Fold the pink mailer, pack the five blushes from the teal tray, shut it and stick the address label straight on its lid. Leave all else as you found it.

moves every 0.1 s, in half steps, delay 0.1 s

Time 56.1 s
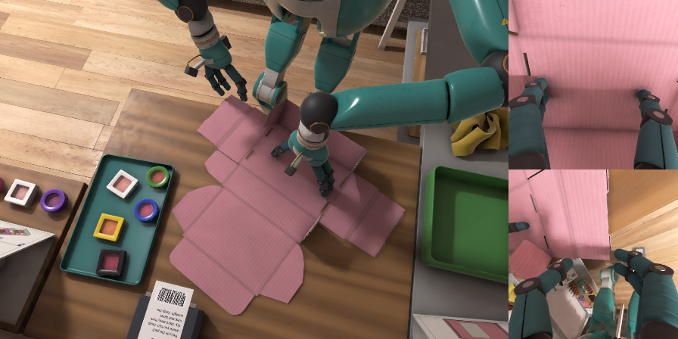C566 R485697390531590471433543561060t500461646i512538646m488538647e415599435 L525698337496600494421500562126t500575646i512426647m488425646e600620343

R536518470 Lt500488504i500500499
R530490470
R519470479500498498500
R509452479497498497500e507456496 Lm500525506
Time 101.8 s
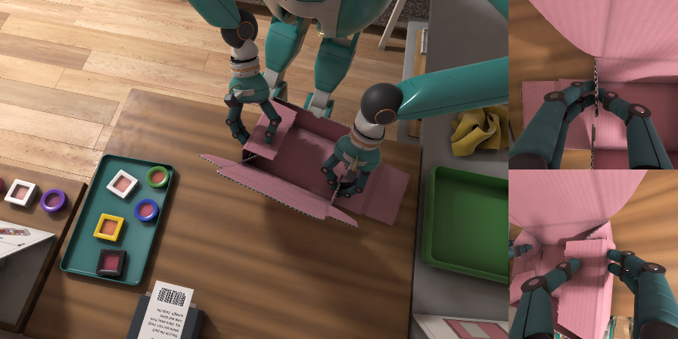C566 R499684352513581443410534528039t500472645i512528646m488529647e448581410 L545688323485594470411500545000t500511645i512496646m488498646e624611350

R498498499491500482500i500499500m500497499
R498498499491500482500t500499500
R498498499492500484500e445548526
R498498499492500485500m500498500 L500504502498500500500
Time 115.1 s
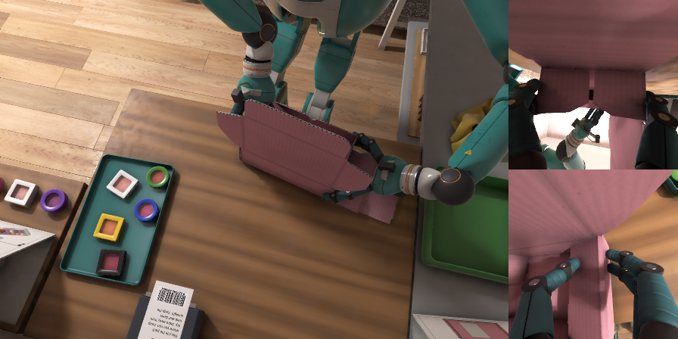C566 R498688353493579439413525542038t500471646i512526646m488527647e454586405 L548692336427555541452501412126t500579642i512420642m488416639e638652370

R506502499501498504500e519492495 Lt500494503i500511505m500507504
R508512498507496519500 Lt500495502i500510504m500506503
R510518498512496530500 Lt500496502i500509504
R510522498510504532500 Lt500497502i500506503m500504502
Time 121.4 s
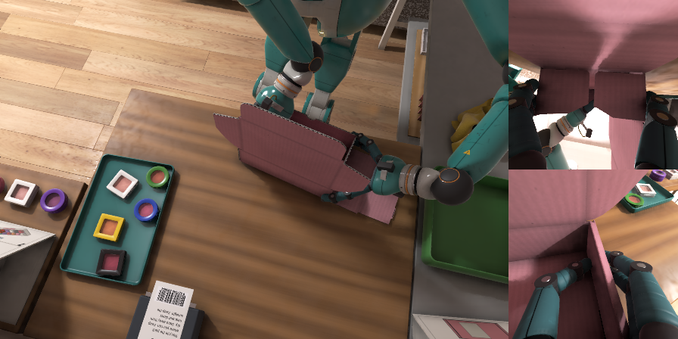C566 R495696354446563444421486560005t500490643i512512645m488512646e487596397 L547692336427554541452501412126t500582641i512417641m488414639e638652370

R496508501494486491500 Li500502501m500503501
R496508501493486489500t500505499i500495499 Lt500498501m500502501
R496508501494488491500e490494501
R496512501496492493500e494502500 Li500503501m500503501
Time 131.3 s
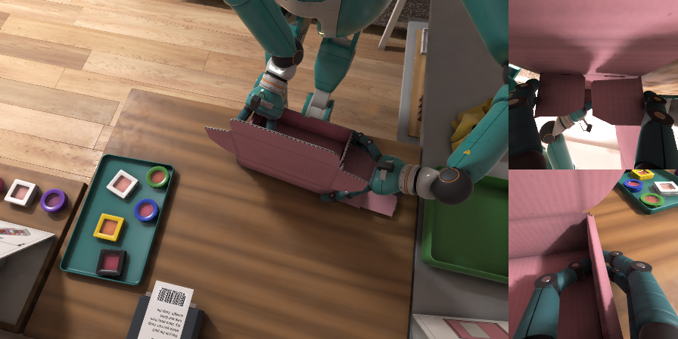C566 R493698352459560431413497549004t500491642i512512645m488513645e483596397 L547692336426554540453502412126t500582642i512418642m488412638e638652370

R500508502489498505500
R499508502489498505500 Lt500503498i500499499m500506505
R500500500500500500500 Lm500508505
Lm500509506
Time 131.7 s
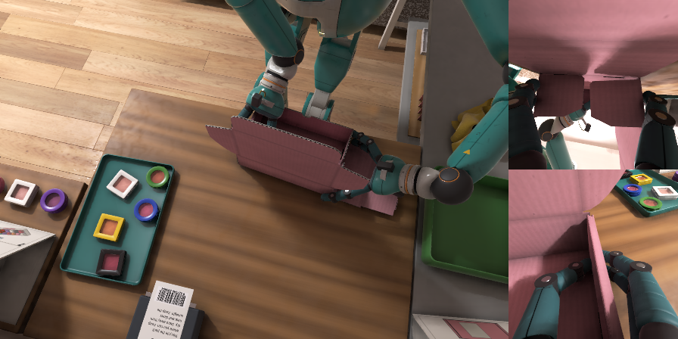C566 R493697352459557429413498549004t500491642i512512645m488513645e484597397 L547692336427554540453501412126t500581642i512418642m488411638e638652370

Lm500509505
Lm500509505
hold
Rt500509496m500489497 Lm500508504
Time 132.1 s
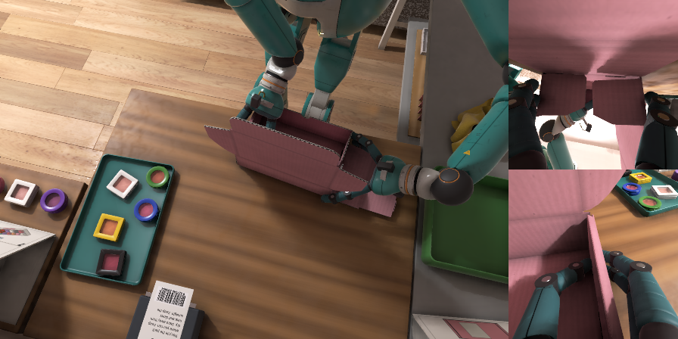C566 R493698352458558430413497549004t500492642i512512645m488513645e484597397 L547692336427554541452501412126t500584640i512417641m488415641e638652370

R502506501494498501500i500489495 Lm500508504
R503510503489498505500t500508496m500490496 Lm500509504
R503510503488498503500i500490496 L498502500
R503514503492498502500t500507497i500491497m500491497
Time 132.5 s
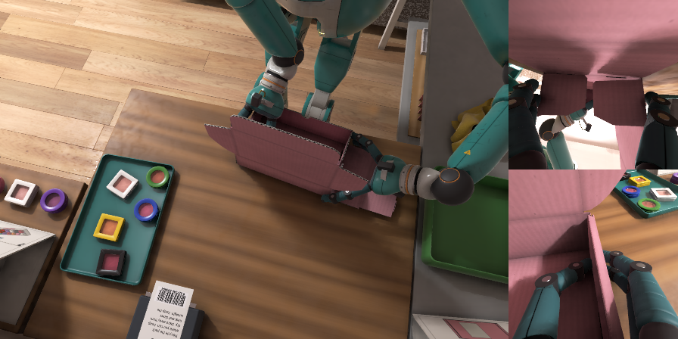C566 R493697352458556429413497549004t500492642i512512646m488513645e484598397 L547692336427554541452501412126t500584640i512417641m488416641e638652370

Ri500491496
Lm500509503
R503512503i500491496
hold
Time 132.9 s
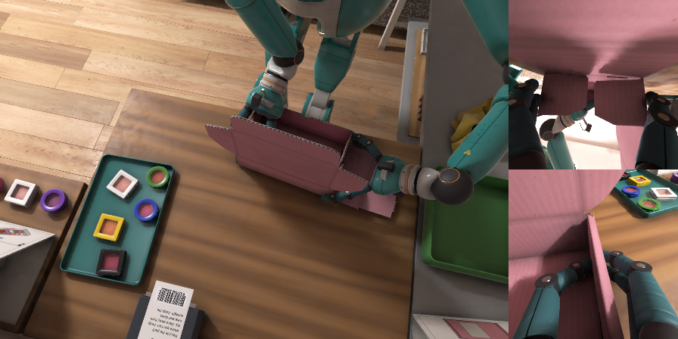C566 R493697352458557429413498549004t500492642i512513646m488514645e484597397 L548693337427554541452502412126t500584640i512417641m488417641e638652370

hold
L500500500500500500500
hold
Lm500507504
hold
Lt500505497i500495497m500501501
Lt500515488i500486491m500490494
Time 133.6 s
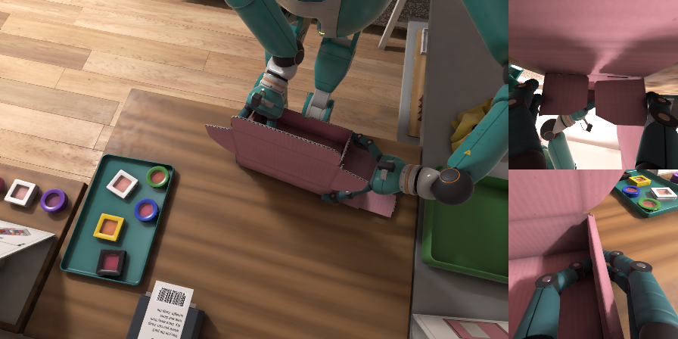C566 R493697352458557429413498549004t500492642i512513646m488514645e484597397 L548693337427554542451501413126t500584640i512417641m488418642e638652370

Li500486491m500486491
Lt500508492m500486490
Lt500502498m500492494
hold
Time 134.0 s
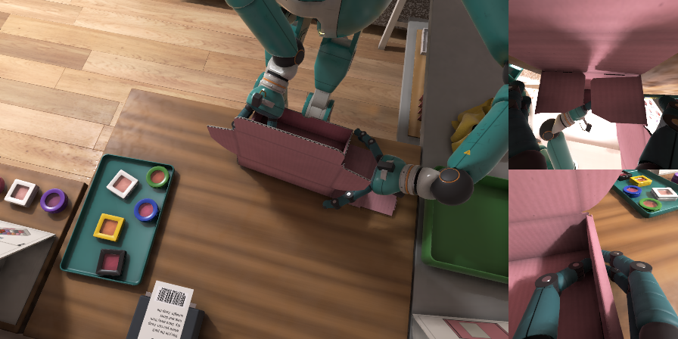C566 R493697352459557429413498549004t500491642i512512645m488514645e484598397 L547692337427554541452501412126t500598629i512403633m488404633e638652370

hold
L494500501500496500500
L491498504500492500500
L491496506500492500500
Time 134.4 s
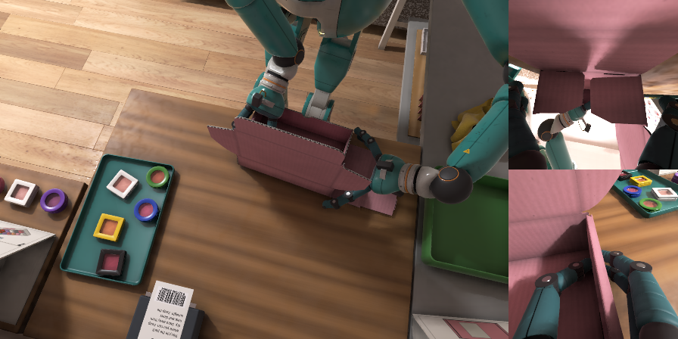C566 R494697352459557429413498549004t500491642i512512645m488514645e484598397 L547692337426554540454501411126t500598629i512402632m488403632e638652371

L491496506500492500500
hold
L499500502
hold
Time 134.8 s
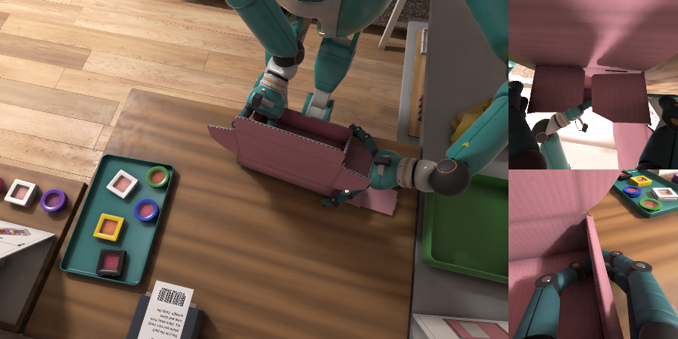C566 R494697352459556429413498549004t500491642i512512645m488514645e484598397 L545692338424554536457501410126t500598629i512402632m488403632e640652372

hold
Lt500496503i500503501m500505502
Lt500489510i500511507m500513509
Lt500489509i500511507m500512508
Lt500488509i500510507m500499500
Li500507505m500497498
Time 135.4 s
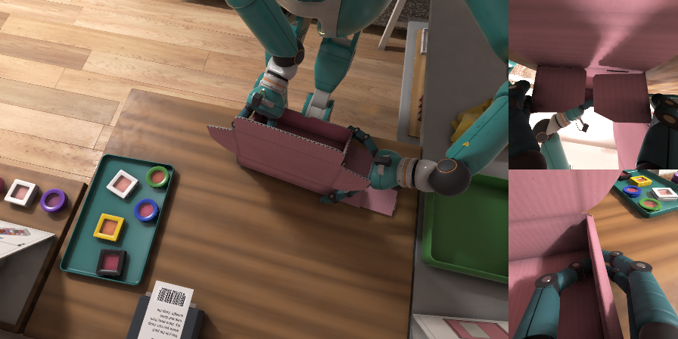C566 R493697352458557429413498549004t500492642i512512645m488514645e484598397 L546692338425554537457502410126t500589637i512410637m488409636e640652372

Rt500508496i500491497m500490496 L498502499t500498501i500502501m500504502
Lt500495502i500506502m500510505
Lm500509505
Lt500495502i500507503
Lm500506504
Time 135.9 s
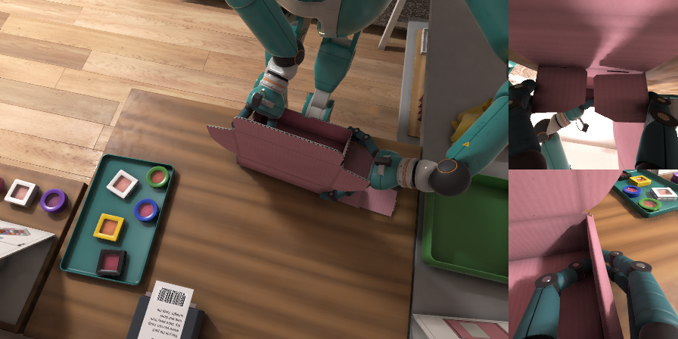C566 R493697352458557429413498549004t500492642i512512646m488514645e484598397 L546692338425554537457502410126t500583641i512415639m488410637e640652372

hold
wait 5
R500500500500500500500
hold
L498500499
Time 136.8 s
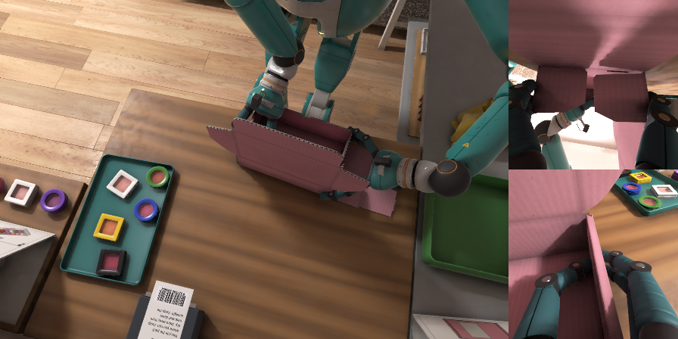C566 R493697352458559431413497550004t500491642i512512646m488514645e484597397 L546692338425554537457502410126t500582641i512415640m488410637e640652372

Li500507504
Lt500496502
Lt500495503i500508504m500507504
R500500500500500500500 Lt500494503i500509504
hold
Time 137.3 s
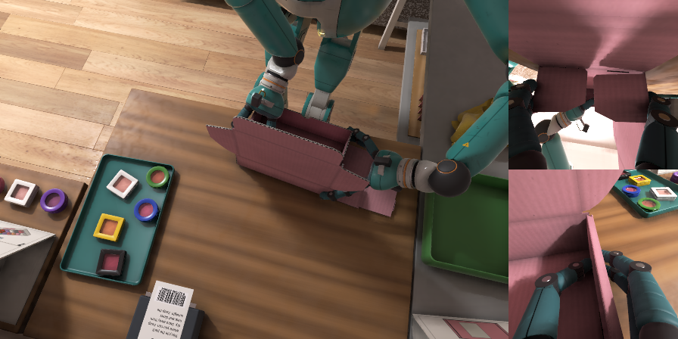C566 R493697352458557430413497550004t500491642i512512646m488514645e484597397 L545692338425554537457501410126t500582641i512416640m488411637e640652372

Lm500507504
Lt500493503i500509504m500508504
R500500500500500500500 Lt500492504i500510505
Lt500492504i500511505m500509505
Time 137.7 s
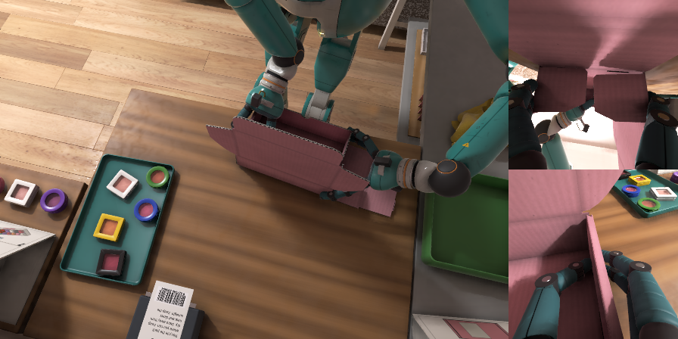C566 R493697352458558430413497550004t500491642i512512646m488514645e484597397 L545692338425554537457501410126t500581641i512416640m488411637e640652372

Lt500491504i500512505m500510505
hold
Lt500490504i500513505m500511505
Rt500504499i500496499m500495499 Lt500489504m500511505
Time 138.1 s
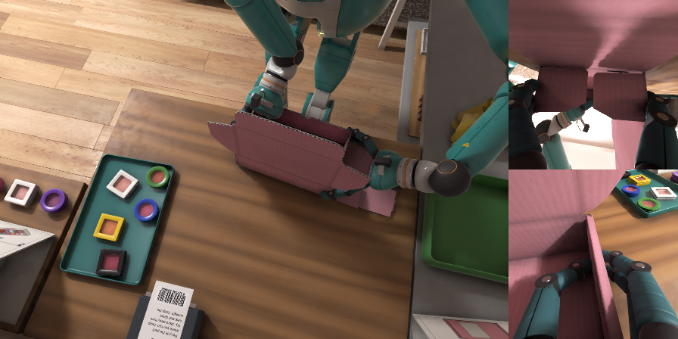C566 R493697352458558430413497550004t500491642i512512646m488514645e484597397 L545692338425554537457502410126t500580642i512417641m488412638e640652372

Rt500499500i500499500m500499500 Lt500489505i500514506
Ri500501500m500501500 Lt500489505i500514506m500511506
Lt500488505i500515506m500511506
Ri500499499m500499499 Lt500487505i500516506m500512506
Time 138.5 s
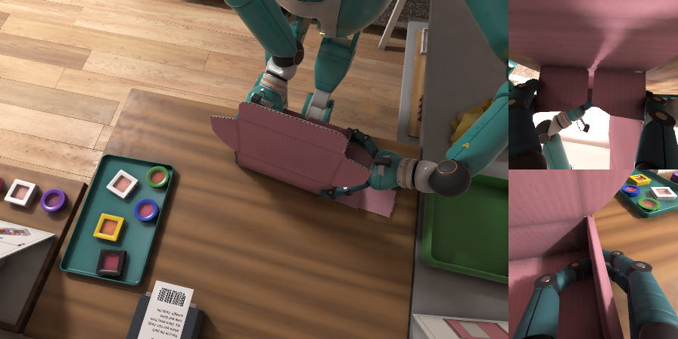C566 R493697352458558430413497549008t500490643i512514647m488515646e484597397 L546692338425554537457502410126t500578643i512418642m488414639e640652372

Lt500486505i500517507m500514507
Lt500485505i500518507m500515507
R500502498t500499501i500497499m500498500
R498506492500498502500t500504500i500493498m500494499 L498502500t500483506i500520507m500516507
R495506489500494502500t500509497i500490496m500491497 Lt500482506i500521507m500517507
R492504485500494502500t500508496m500492497 Lt500480506i500522507m500518507
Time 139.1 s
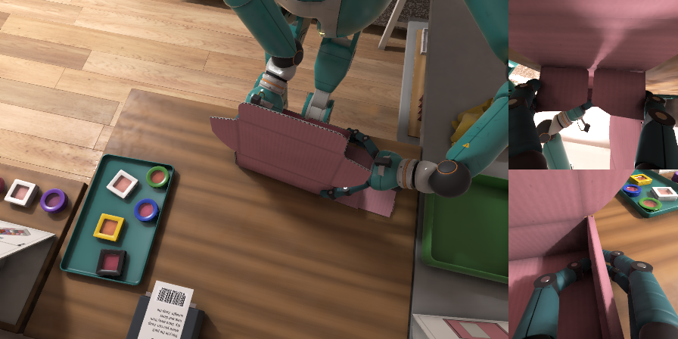C566 R493698352459558430413497549008t500490643i512513646m488515646e483597397 L546692338425555537457502410126t500577643i512419642m488414639e640652372

R492504485499496502500t500506498i500491498m500493498
R493504489497496503500t500504499i500494499m500495499 Lt500477507i500515505m500522509
R497508495t500503499i500495499m500496499
R497510497495500503500t500501499i500496498m500497499
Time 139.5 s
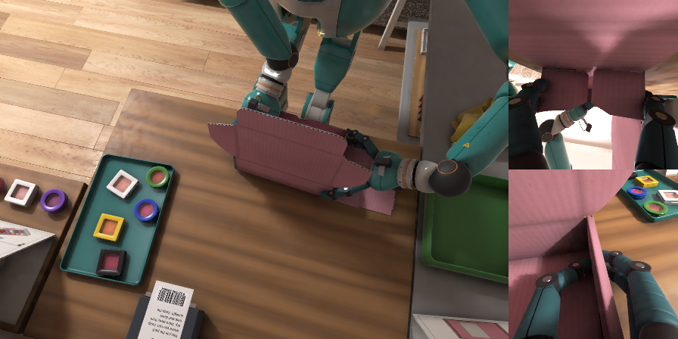C566 R491698350461558429411496545005t500491643i512512646m488514646e482596397 L546692338425555536458502409126t500577644i512427645m488415640e640652372

R497512497494500501500t500499500i500497499m500499500 Li500512504
R497516497492498502500i500498499 Lt500479506i500511503m500520508
R497516497i500499500 Lt500481506i500510503m500519508
Ri500497499 Lt500482506i500509503m500518508
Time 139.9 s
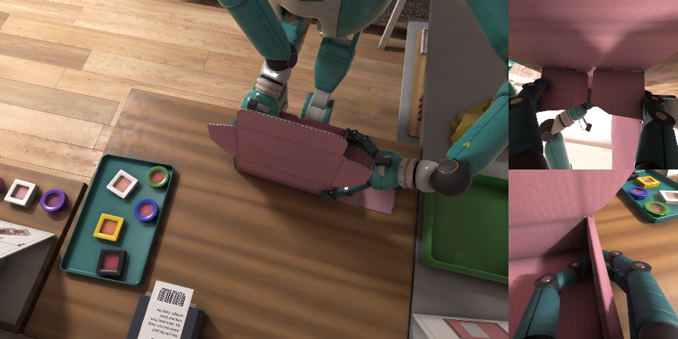C566 R491698349462558428410496544007t500490643i512513646m488514646e482597397 L546692338424555536458502409126t500576644i512426646m488415640e640651372

Lt500484506i500507503m500517508
Lt500485505i500506502m500517507
Lt500486505i500505502m500516507
Lt500487504i500503501
Lt500488504i500502501m500515506
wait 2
Rt500505498i500493498m500494498 Li500501501
Rt500513494i500487495m500488495 Lt500487505i500502501m500516507
Rt500518491i500482492m500484493
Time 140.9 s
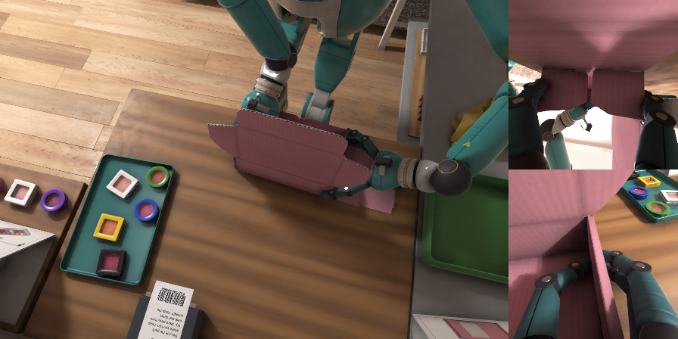C566 R491698349462558428410496544005t500491643i512512646m488514646e481597397 L546692338424555536458502409126t500577644i512427646m488415640e640652372

Rm500484493 Lt500486505m500517507
hold
Ri500483493m500485494
Ri500484493
Rt500515492
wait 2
R500502498500500500500m500486494 Li500501500m500518508
hold
R500502498
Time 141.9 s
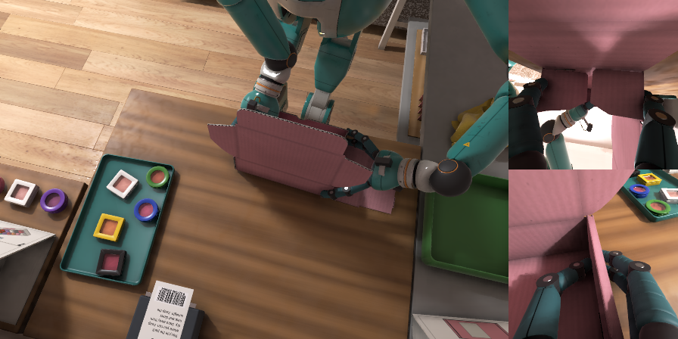C566 R491698349462560430410496544003t500492643i512512646m488513646e481596397 L546692338424554536458502409126t500576644i512427646m488414640e640652372

hold
hold
hold
R500500500500500500500
hold
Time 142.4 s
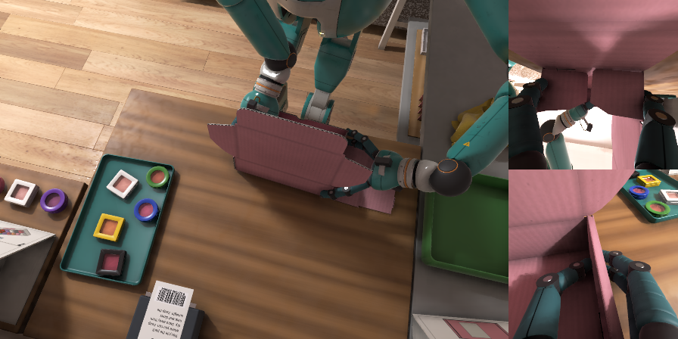C566 R491698349462559429410496544003t500492643i512512646m488513646e481596397 L546692338424555536458502409126t500576644i512427646m488414640e640651372

Lt500485505i500499500m500519508
hold
R500500500500500500500
hold
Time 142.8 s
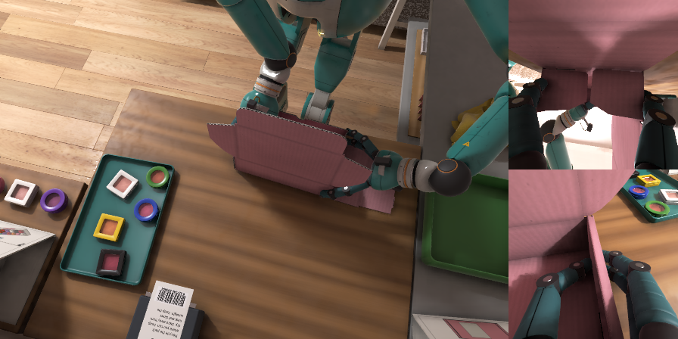C566 R491698349462559429410496544003t500492643i512512646m488513646e481596397 L545692338424554536458502409126t500576644i512426646m488414640e640652372

hold
hold
hold
R500510498493500504500t500510495i500488495m500490496
R500518498485500506500t500506497i500491497m500493497 Lt500486505i500499499
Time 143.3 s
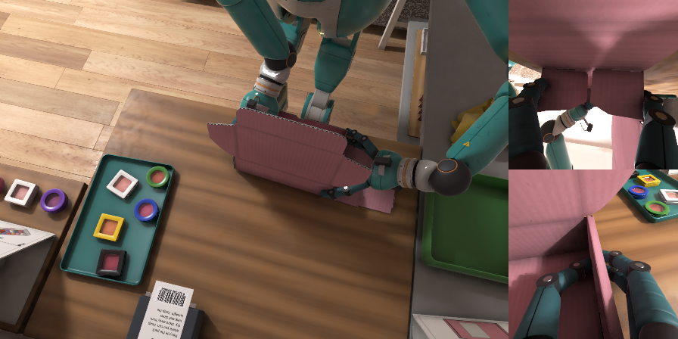C566 R491698349462559429410496544003t500492643i512512646m488513646e481596397 L545692338424554536458502409126t500576644i512426646m488414640e640652372

R500518498487500505500t500504498i500493497m500494498
R500520498487500505500t500503499i500494498m500495499
R500520498485500506500t500502499m500496499 Lt500487505i500498499
R500520498484500508500t500502500i500494499 Li500498499m500517507
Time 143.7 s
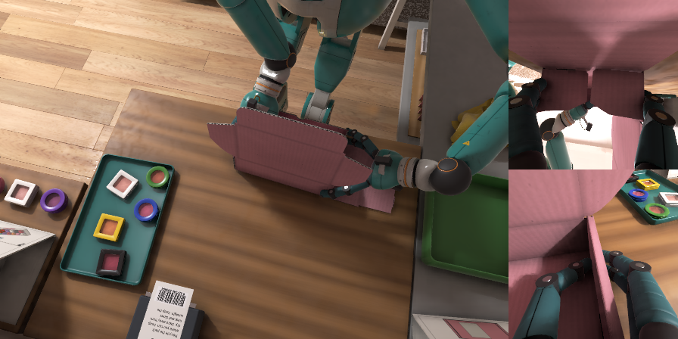C566 R491698349462557427410497544005t500491643i512512646m488514646e481597397 L546692338424554536458501409126t500576644i512426645m488415640e640652372

R498520499480502509500 Lt500488504i500498499
R498520499478502510500i500495498m500496499 Lt500489504i500506502m500515506
Rt500501500m500497499
Rt500499500i500496498m500498499 Lt500488505m500516507
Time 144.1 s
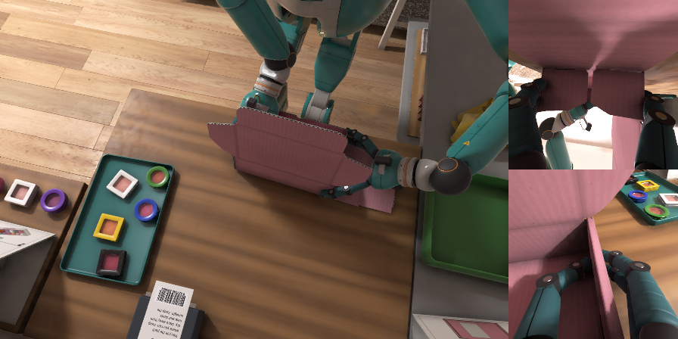C566 R491697349462555426410498544006t500491644i512513647m488514646e481598397 L546692338424554536458501409126t500577644i512426645m488415640e640652372

Ri500497499 Lt500486505i500504502
Rt500498500
Rt500500501
Rt500502499i500495498m500496499
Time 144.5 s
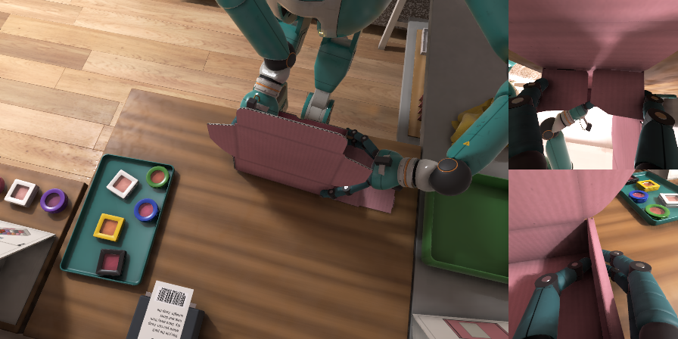C566 R491697349463555426410498544008t500489644i512513647m488515646e481598397 L546692338424554536458501409126t500577644i512428646m488415640e640652372

R498524500t500504499i500494498m500495499
Rt500503499 Lt500488504i500504501
Ri500495498m500496499 Lm500515506
R498522500484502510500t500501500i500497499m500497499
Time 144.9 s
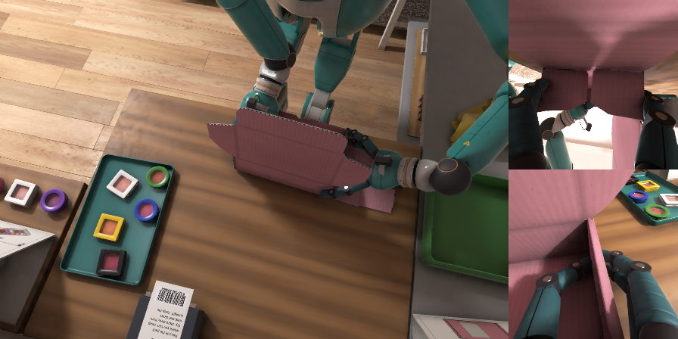C566 R491697349463555426410498544007t500490644i512513647m488515647e481598397 L546692338424554536458501409126t500577644i512428646m488415640e640652372

R498520500488502509500t500500499i500499500m500499500 Lt500489504m500513506
R500514502493502506500t500499500i500501500m500501500
R500510502497502505500t500497500i500503500m500503500
R502504501499502502500t500496500i500504500m500504500 Lt500490504i500504502m500512506
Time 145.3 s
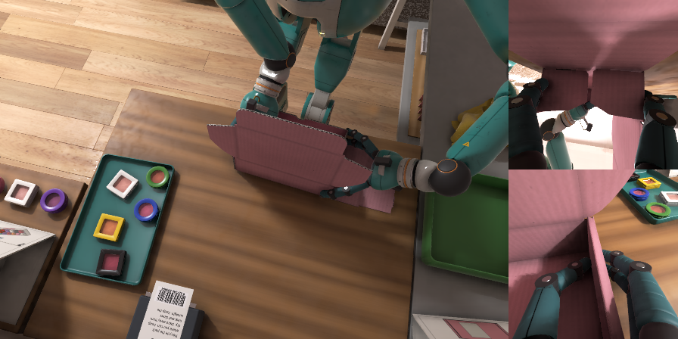C566 R491698349463558427410497543009t500489644i512514647m488516647e480597397 L546692338424554536458502409126t500577644i512428646m488415640e640652372

R504496499499502502500t500493500i500506500m500506500 Lm500512505
R504490499500500502500t500491501i500505500m500507500
R505488497502502500500t500491501m500503500 Lm500511505
R505490497502502500500t500493501m500500499 Lt500489504i500505501m500511505
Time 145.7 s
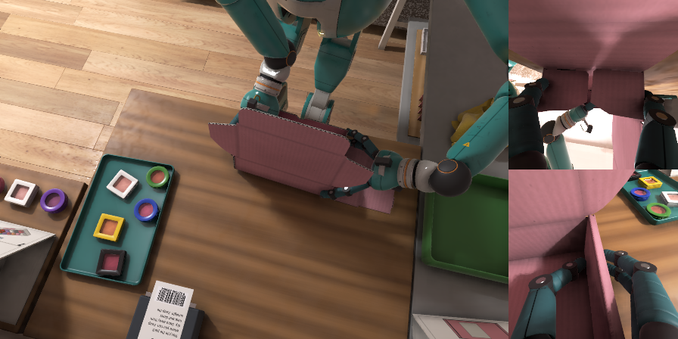C566 R492696349464559428410496543024t500480645i512520647m488522647e480595397 L546692338424554536458502409126t500577644i512428647m488415640e640652372

Rm500499500 Lt500488505i500506502m500512506
R502500500t500501500m500499500
Lt500489504m500512505
R502502500502504501500 Li500505502m500511505
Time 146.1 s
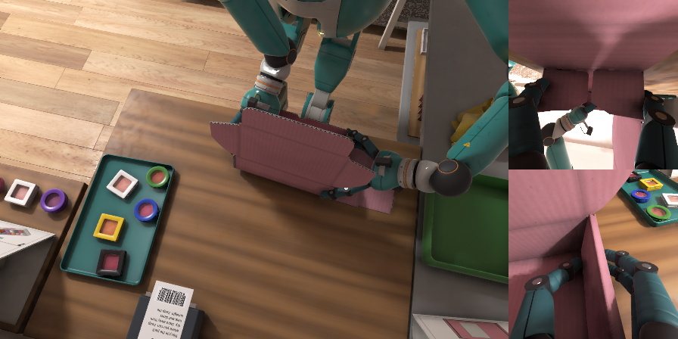C566 R492695349464560428409497542028t500476646i512521647m488521646e479594397 L546692338424554536458502409126t500577644i512428647m488415641e640651372

Rt500502500 Lt500490504m500510505
R502502500 Lt500489504
Li500506502m500511505
Li500505501m500510504
Rt500502500 Lt500493503i500503501m500507503
R500508500 Lt500499501i500501500m500501501
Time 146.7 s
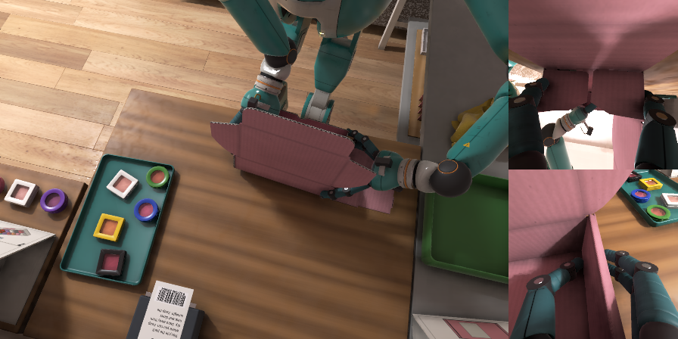C566 R492695349464560428410497543026t500477646i512521647m488521646e479594397 L546692338424554536458502409126t500577644i512428647m488415640e640652372

R500512500e510510498 Lt500501499i500499500m500499499
R502514500e512512497 Lt500502499i500497500m500498499
R502512500e510510498 L502498500t500503498i500496499m500497498
Rt500501499 L517490494t500505497i500493496m500496497
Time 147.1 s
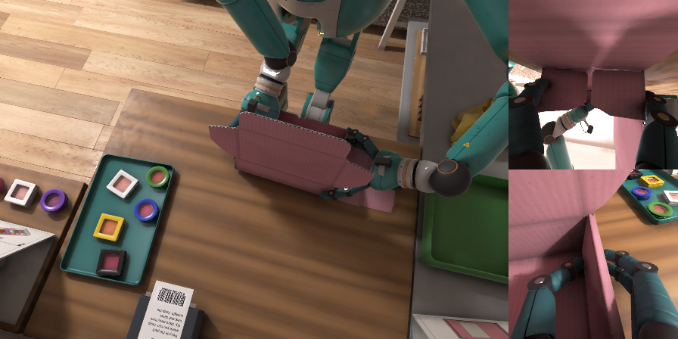C566 R492697349464560429410497543026t500478646i512521647m488521646e480595397 L546692338425554537457502410126t500580642i512426647m488412639e640652372

L534482487t500513490i500482488m500488491
L548478486t500516487i500481487m500488491
L555472490497498495500t500511492i500486491m500495496
L559462506489494482500t500503498i500494496m500503501
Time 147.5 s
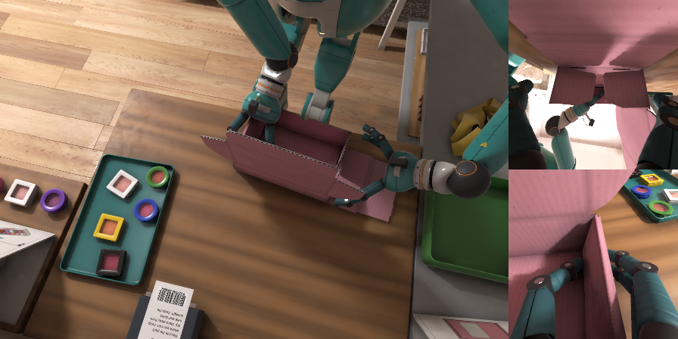C566 R492698349463560429410496544026t500478645i512521647m488521646e481596397 L554688335425555536458501409126t500595632i512409636m488401631e643648373

L550458518485490475500m500505503
L527474516491494482500
hold
hold
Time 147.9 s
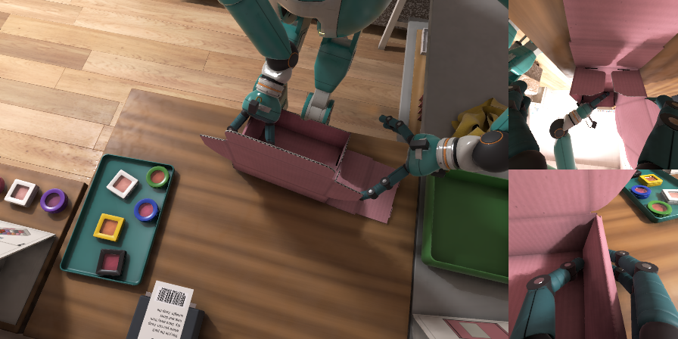C566 R492698349463560429410496544026t500478645i512521647m488521646e481596397 L562682338431567528462500407126t500595632i512406634m488405633e653634377

R500502498
hold
Lt500497503i500503503m500504503
Rt500500501 Lt500490508i500510507m500510507
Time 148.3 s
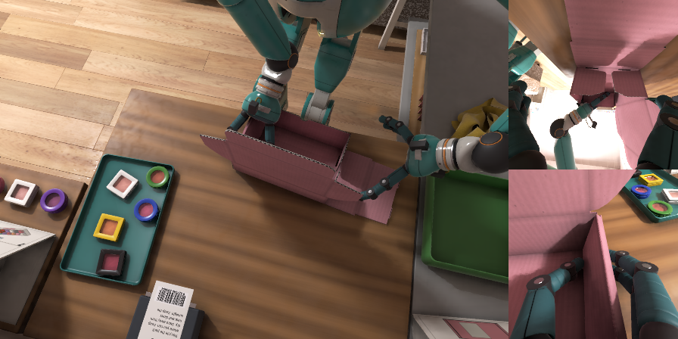C566 R492698349463560429410496544026t500478645i512521647m488521646e481596397 L562682338431567528462500407126t500595632i512406634m488406634e653634376

L502500500t500484512i500516511m500516511
Lt500484510i500517510m500516510
Lm500512507
Rt500500499 Lt500494503
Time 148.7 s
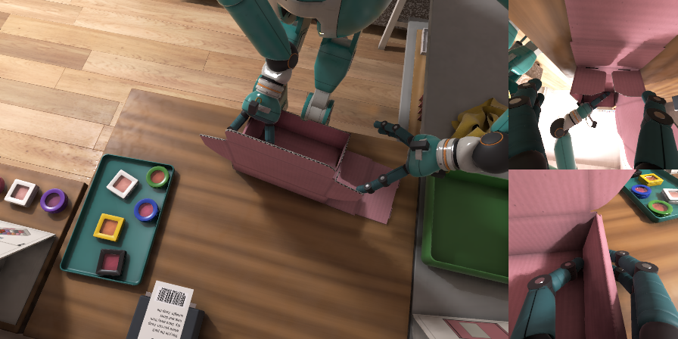C566 R492698349463560429410496544026t500478646i512521647m488521646e481596397 L562682338431567528462500407126t500579644i512422645m488422644e653634376

hold
hold
hold
Rt500501500 L461474493494500485500t500496500i500505500m500504500
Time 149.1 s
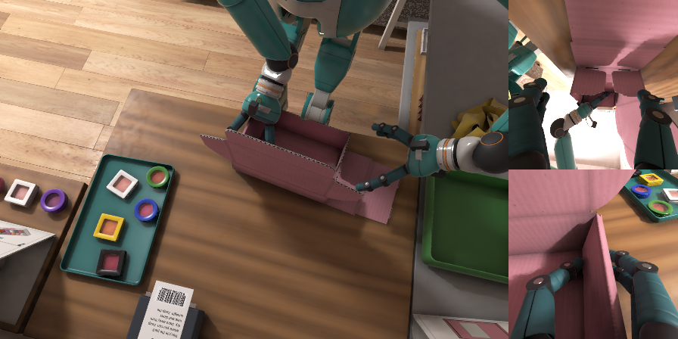C566 R492698349463560429410496544027t500477645i512521647m488521646e481596397 L562682338431567528462500407126t500575646i512426646m488426647e653634376

L421452491486502470500t500495500i500506500m500505500
L398456505483502467500i500505500m500504500
L395480525488500470500t500496500i500505500m500504500
Rt500502500 L393492535489498474500t500497500i500505500m500504500
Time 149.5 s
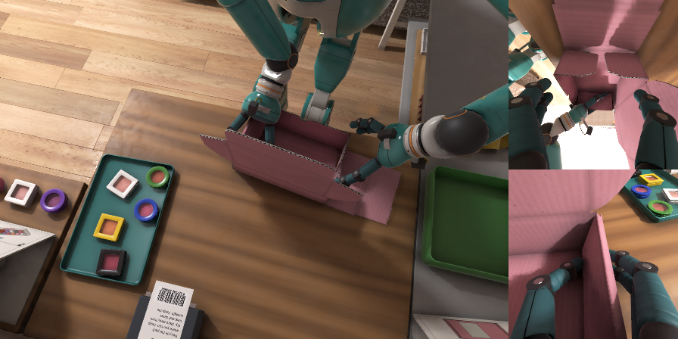C566 R492698349463560429410496544027t500477646i512521647m488521646e481596397 L546675338446581523461500408121t500570646i512432647m488431647e644630366

L394498537490498476500t500497500i500505500m500504500
L400518538490500478500t500497500i500505500m500504500
L408542536491500480500t500497500i500505500m500504500
L425568529494500485500t500497500i500505500m500504500
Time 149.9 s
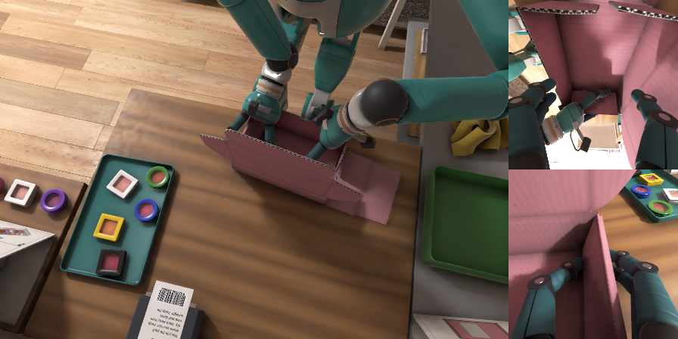C566 R492698349463560429410496544026t500478646i512521647m488521647e481596397 L525677346462591516461500408111t500565646i512439647m488437647e623635352

Rt500501499 L442582525495500489500t500497500i500505500m500503500
L467576517t500497500i500505500m500503500
L487560507498500499500t500497500i500505500m500504500
L499544502t500497499i500505500
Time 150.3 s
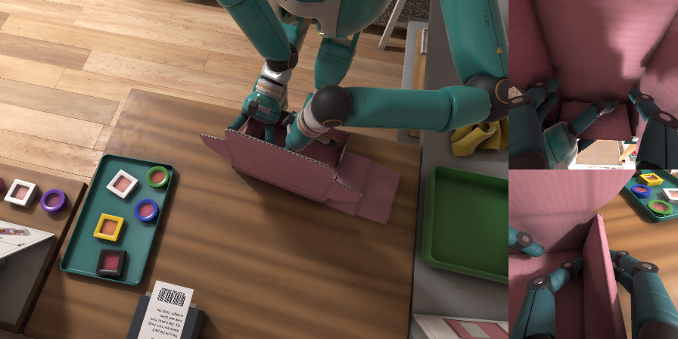C566 R492698349463560429410496544026t500478645i512521647m488521647e481596397 L514693350469594513462500408101t500562646i512445647m488441647e607644350

L500530502t500496499i500505500m500503499
L502518501t500496499i500506500m500503499
L502516501t500496500m500504500
Lt500496500i500507501m500505500
